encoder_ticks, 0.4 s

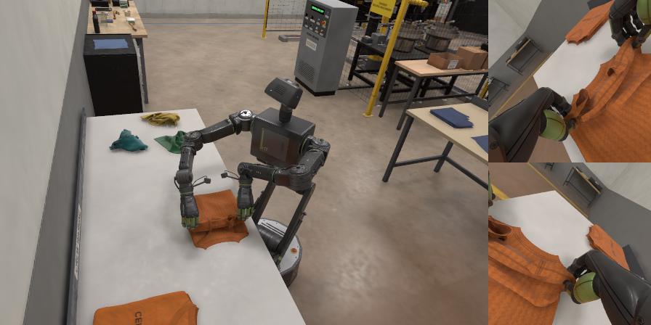R joints 78 27 -79 67 91 -52 -21, 622 -77 890, 3 5 -100, 58 82 6, 1, tips 17 44 121, 21 60 125, 4 59 124, -12 56 122, -28 58 109. L joints 98 13 -111 112 63 -99 138, 438 52 888, 4 3 -100, -80 -60 -5, 3, tips 16 -42 122, 21 -60 125, 4 -60 125, -13 -55 121, -28 -57 109. Torso joints 384. Base. Camera 1400 651 2001, -69 -44 -58, -58 81 8
2931,2360,1146,2814,3083,1460,1814,1,17,44,121,21,60,125,4,59,124,-12,56,122,-28,58,109,3167,2191,789,3320,2764,922,3614,3,16,-42,122,21,-60,125,4,-60,125,-13,-55,121,-28,-57,109,384,0,0,2048

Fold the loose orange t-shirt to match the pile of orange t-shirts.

2924,2400,1149,2864,3078,1459,1827,0,17,53,117,21,51,122,4,56,123,-12,57,122,-28,58,109,3159,2159,801,3321,2776,901,3639,0,17,-53,117,20,-49,121,4,-56,123,-13,-56,121,-28,-57,109,384,11,15,2048
